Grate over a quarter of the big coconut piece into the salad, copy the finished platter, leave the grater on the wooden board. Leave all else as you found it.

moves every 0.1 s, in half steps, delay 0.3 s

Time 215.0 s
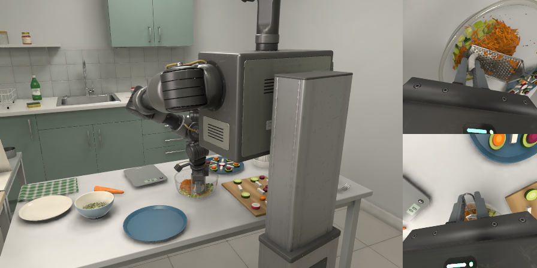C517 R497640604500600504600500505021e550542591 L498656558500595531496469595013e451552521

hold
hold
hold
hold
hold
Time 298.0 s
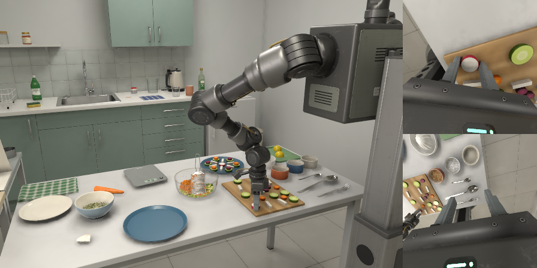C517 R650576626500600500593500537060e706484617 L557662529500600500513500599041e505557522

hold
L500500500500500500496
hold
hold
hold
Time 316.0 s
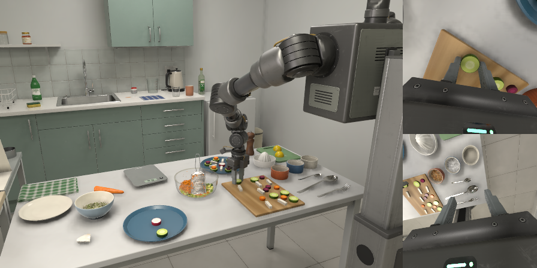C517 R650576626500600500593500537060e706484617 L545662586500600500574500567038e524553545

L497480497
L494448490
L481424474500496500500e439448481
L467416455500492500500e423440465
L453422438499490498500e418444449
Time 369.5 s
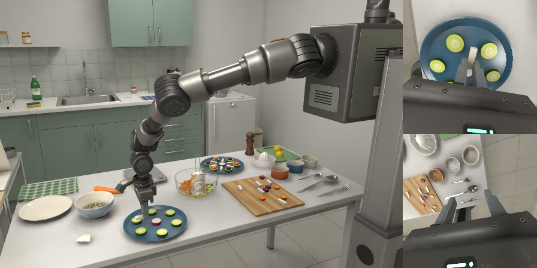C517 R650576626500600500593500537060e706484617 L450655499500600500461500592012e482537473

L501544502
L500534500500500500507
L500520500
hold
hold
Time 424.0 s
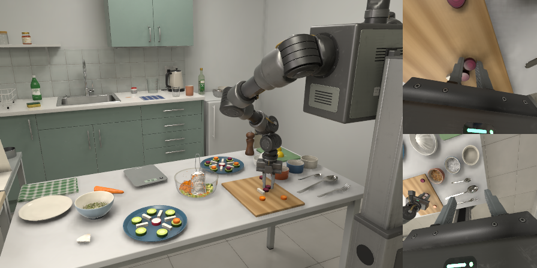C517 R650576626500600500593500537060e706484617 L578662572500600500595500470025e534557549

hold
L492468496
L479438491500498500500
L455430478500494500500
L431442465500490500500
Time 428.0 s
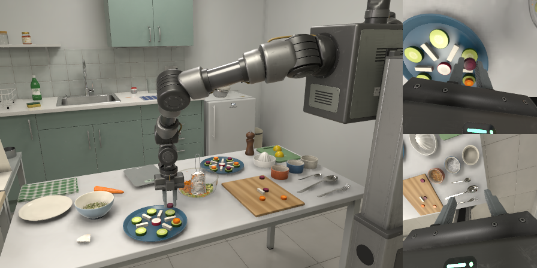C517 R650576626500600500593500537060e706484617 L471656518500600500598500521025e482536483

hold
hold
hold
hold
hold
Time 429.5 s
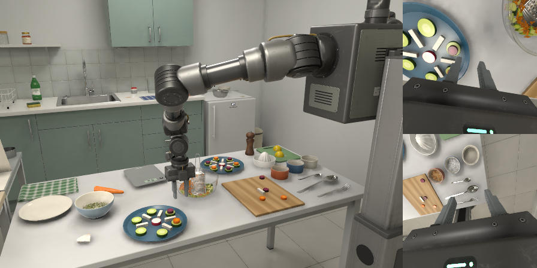C517 R650575626500600500593500537060e706484617 L484646524500600500592500540035e481531482

L562492526500466500500
L560492528500464500500
L560494528500462500500e511510543
L566496528500462500500
L570496533500464500500
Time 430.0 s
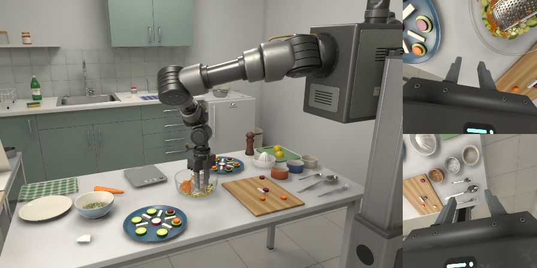C517 R650576626500600500593500537060e706484617 L504640533500600500575500566035e482533490

L571496531499464498500
L573498533500462500500
L574500532500462500500
L573502533500464500503
L570504530500464500500e536522561
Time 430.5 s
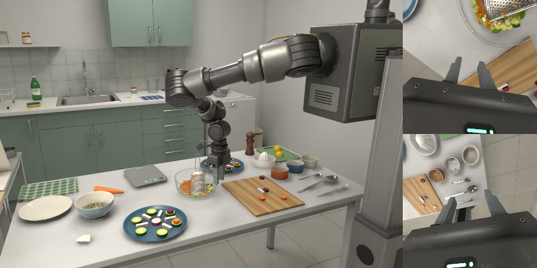C517 R650576626500600500593500537060e706484617 L522639541500600500548500588035e486537503

L567506530500462500500e538520560
L566508531500462500500e539522556
L567510530500462500500e544526552
L573516533500464500500e552532553
L581522536500464500500e562534558
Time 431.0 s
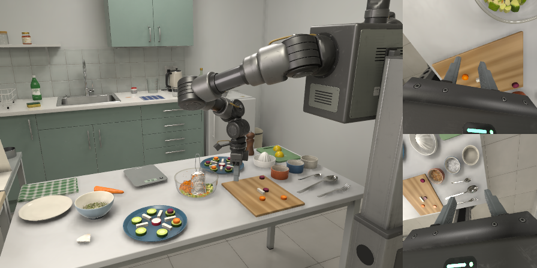C517 R650576626500600500593500537060e706484617 L541640549500600500516500599038e496544519

L586528537500464500500
L586532537500464500500
L577536535500468500500
L560534528502472499500
L534520516502482499500
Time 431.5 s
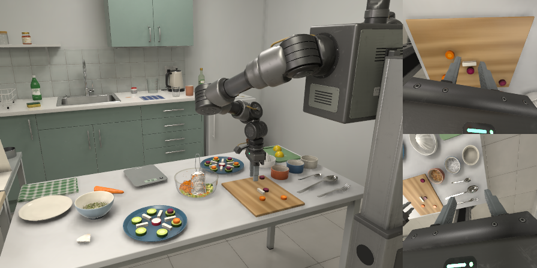C517 R650576626500600500593500537060e706484617 L561645559500600500481500598038e511553534

hold
L500500500
hold
hold
hold
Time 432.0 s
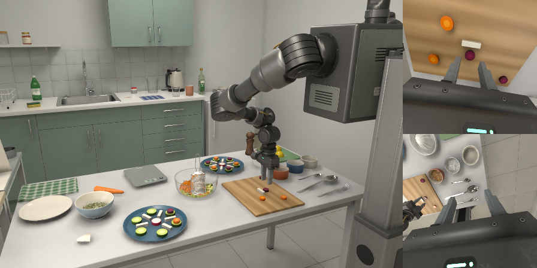C517 R650576626500600500593500537060e706484617 L575651565500600500462500592038e524560540

hold
hold
L499522498
L499546498500500500496
L502552499
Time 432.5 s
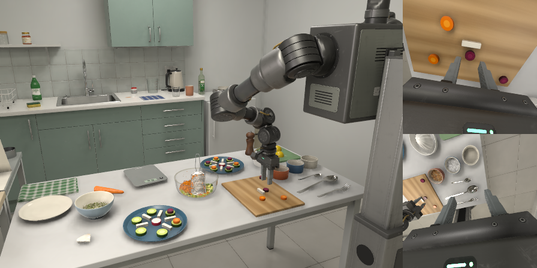C517 R650576626500600500593500537060e706484617 L575651564500600500462500592038e524560540

L501542502
L500524500501500502496
hold
L500500500500500500496
hold
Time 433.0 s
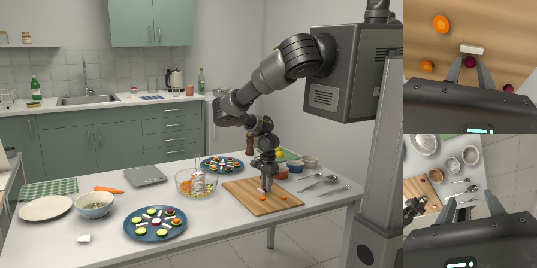C517 R650576626500600500593500537060e706484617 L575661564500600500462500592034e526565538

L500500500500500500496
hold
hold
hold
L489468491500500500506
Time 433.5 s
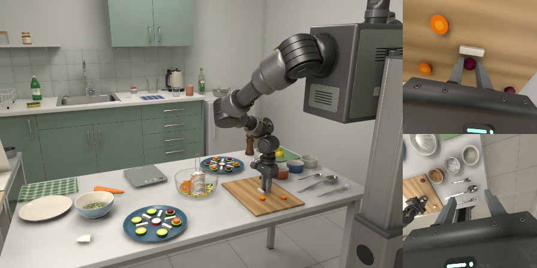C517 R650576626500600500593500537060e706484617 L574662564500600500462500592025e527565538

L473442481e456464495
L448444463e434462475
L425464443e420470450
L412476433e415474431
L408482431e416470422
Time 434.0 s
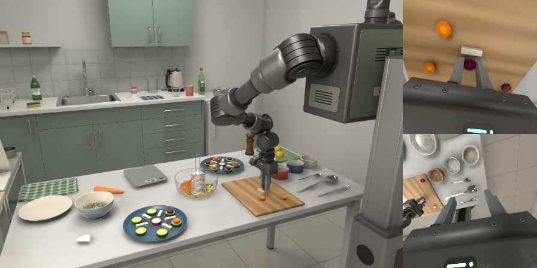C517 R650576626500600500593500537060e706484617 L572656563500600500462499592025e522562537

L411486432e423470416
L412490433e429470411
L412492433e435468405
L411494432e441466400
L409496433e451466400
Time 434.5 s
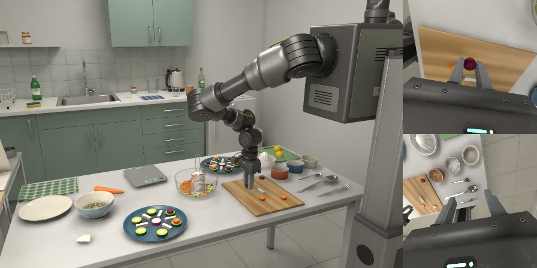C517 R650575626500600500593500537060e706484617 L549649546500600500462500592025e501554519

L408498431e457464397
L411498432e466460401
L411498432e472458406
L409498433e479458410
L409500433e487462417
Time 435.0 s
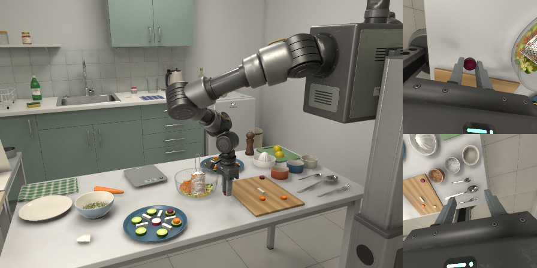C517 R650576626500600500593500537060e706484617 L525648528500600500462500593025e486545493

L411502432e493466424
L412504433e496466433
L409506433
L410508434
L412510433
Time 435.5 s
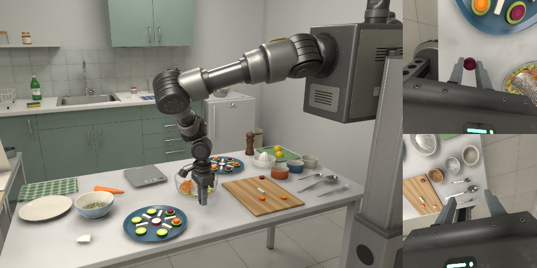C517 R650575626500600500593500537060e706484617 L501648510500600500462500593025e481534470

L413514435
L421516441
L433514452
L460508471
L487502490500500500500
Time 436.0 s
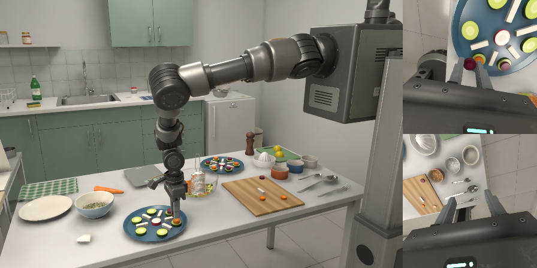C517 R650576626500600500593500537060e706484617 L477650492500600500462500593025e482529457

hold
hold
hold
hold
hold
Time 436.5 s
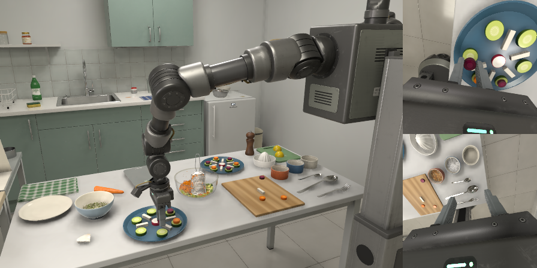C517 R650576626500600500593500537060e706484617 L467652485500600500462500593025e482529456

hold
hold
hold
hold
L502518499
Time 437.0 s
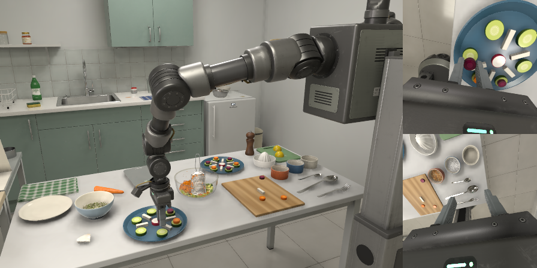C517 R650576626500600500593500537060e706484617 L467652485500600500462500593025e482529456

L502538499
L500542500
L500536500500500500510
L500520500
hold
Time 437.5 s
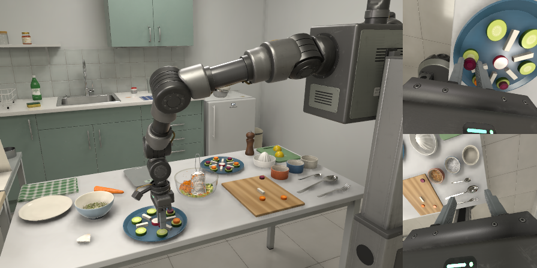C517 R650576626500600500593500537060e706484617 L468656485500600500462500593025e482532458

hold
hold
hold
hold
hold
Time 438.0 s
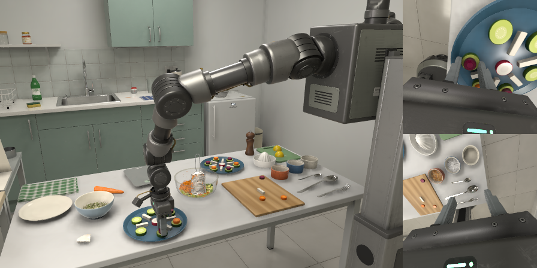C517 R650576626500600500593500537060e706484617 L467661485500600500462500593035e483536460

hold
L508470506500504500500
L519444516500508500500
L543446535500518500500
L569462554500528500500e495480507
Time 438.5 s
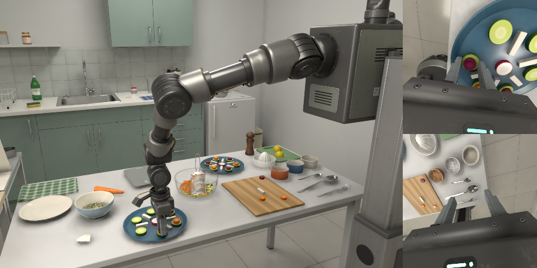C517 R650576626500600500593500537060e706484617 L467661485500600500462500593035e483536460

L583476564500532500500e494492526
L584482568500530500500e496506532
L578488565500526500500e499518535
L573490558500526500497e498516541
L568494552500530500500
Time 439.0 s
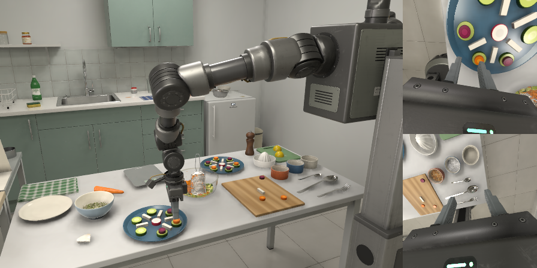C517 R650575625500600500593500537060e706484617 L481650496500600500480500598035e481529460

L567494551499534498500
L569496554499536498500
L570496558500536500497
L575496560500536500500
L579496562500536500500
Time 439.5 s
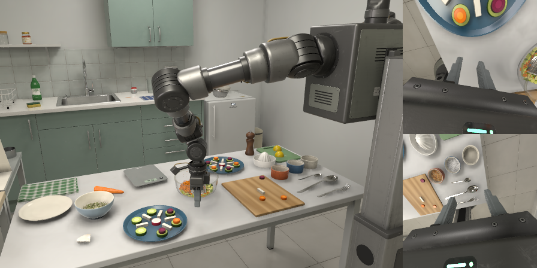C517 R650575626500600500593500537060e706484617 L500647511500600500508500600032e481534471

L583498564500538500500e520526591
L580500563500536500497e526524596
L580500563500536500500e533526595
L576502562500536500500e538524591
L573504558500536500500e543522587
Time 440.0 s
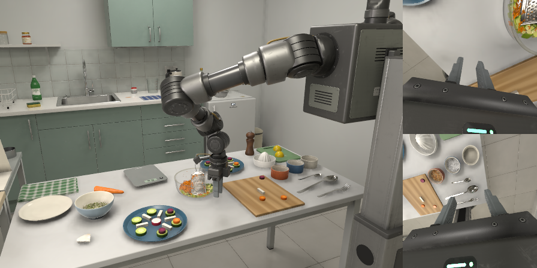C517 R650576626500600500593500537060e706484617 L518646525500600500537500593029e485541491

L573504556500536500500e546518585
L575504557500534500500
L579508562499532498500
L581512565500530500500
L581514565500530500500
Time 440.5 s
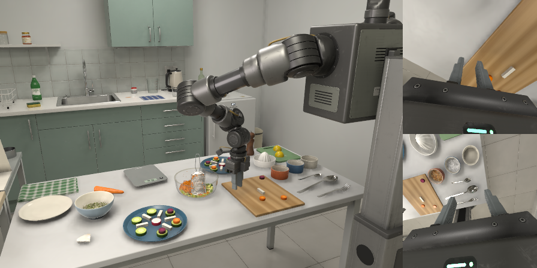C517 R650576626500600500593500537060e706484617 L541647543500600500569500572026e495547516

L575514557500528500500
L560514546500524500500
L534508524502514499500
L512502508502506499500
L500500500
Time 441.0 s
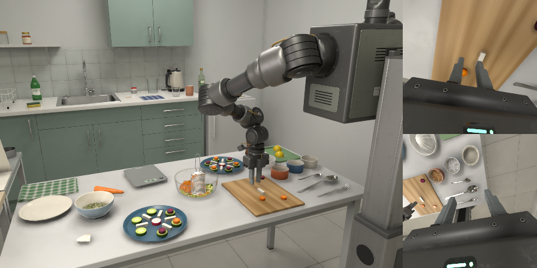C517 R650576626500600500593500537060e706484617 L563650560500600500587500550026e514552537

hold
hold
hold
hold
hold
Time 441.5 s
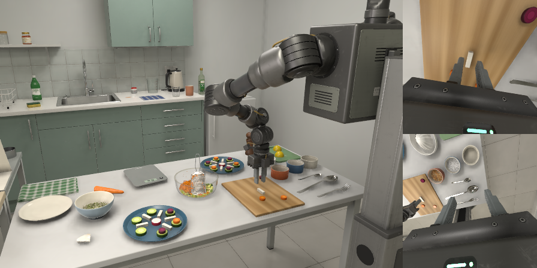C517 R650576626500600500593500537060e706484617 L567651563500600500590500544026e518553540

L499524498
L497546500500498500496
L498552501
L500542503
L500524500500500500496
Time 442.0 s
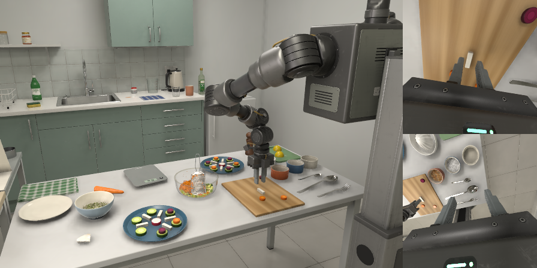C517 R650576626500600500593500537060e706484617 L567653563500600500590500544026e518554539

hold
L502500499500500500496
hold
L500500500500500500496
hold
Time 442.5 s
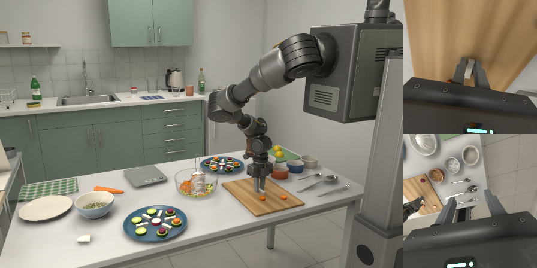C517 R650576626500600500593500537060e706484617 L567662564500600500589500545018e521559538

L500500500500500500497
hold
hold
hold
L489470493500502500500e481476503
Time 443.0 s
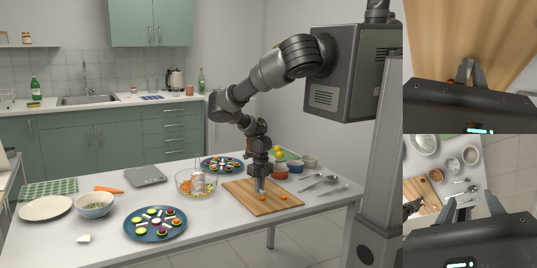C517 R650576626500600500593500537060e706484617 L567662564500600500589500545012e521560538

L476442484500504500500
L447444466500508500500
L423466447500512500500
L409478439500512500500
L409484439500510500500
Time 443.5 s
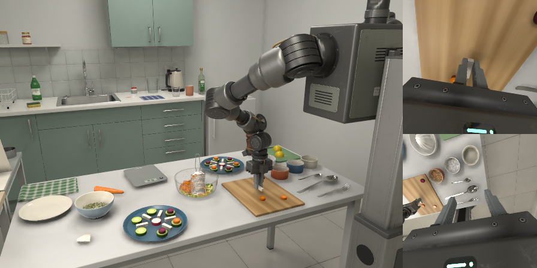C517 R650576626500600500593500537060e706484617 L564656562500600500590500543012e517555538

L407488440500512500500
L410492440500514500500e439466418
L409496439500516500500e446466418
L409496439500516500500e450466414
L409498439500516500500
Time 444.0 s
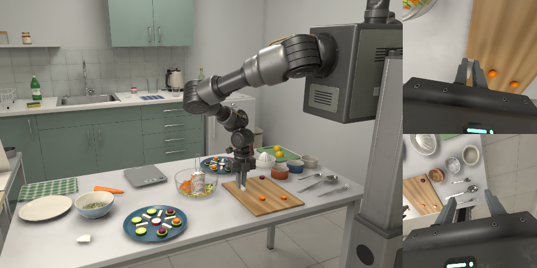C517 R650576626500600500593500537060e706484617 L542650547500600500594500534012e497547520

L407498440500516500500
L407500437500516500500
L409500439500514500500
L409500439500514500500
L410502440500516500500
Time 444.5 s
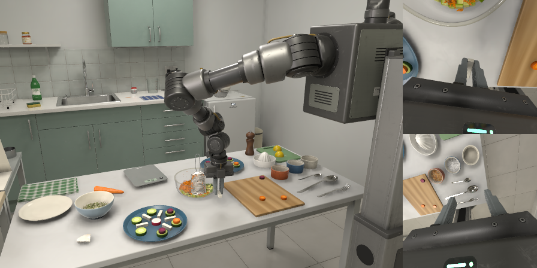C517 R650576626500600500593500537060e706484617 L517649531500600500598500519012e485538497

L410506440500516500500e492476444
L410508440500516500500e494476453
L408508441500514500500
L410510440500514500500
L409512439501512502500
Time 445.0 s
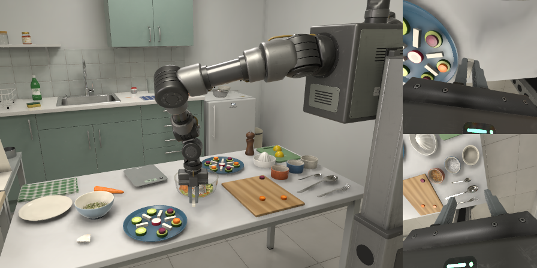C517 R650576626500600500593500537060e706484617 L492650514500600500600500505012e481531477

L410516440501512502500
L421516447498512501500
L435516458498510501500
L464510476500506500500
hold
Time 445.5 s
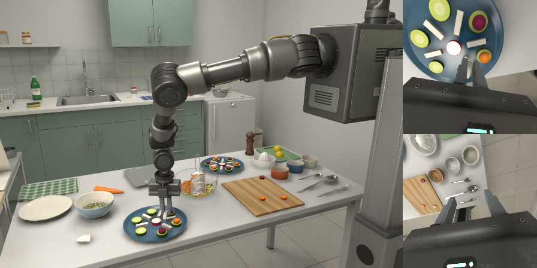C517 R650575626500600500593500537060e706484617 L467653498500600501600500493012e480530468

hold
hold
hold
hold
hold
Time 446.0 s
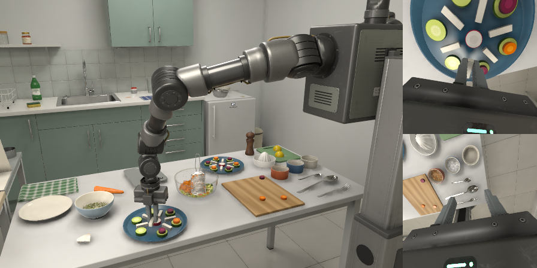C517 R650576626500600500593500537060e706484617 L459655492501600500599499487012e481531468

hold
hold
L500518500
L500538500
L500542500
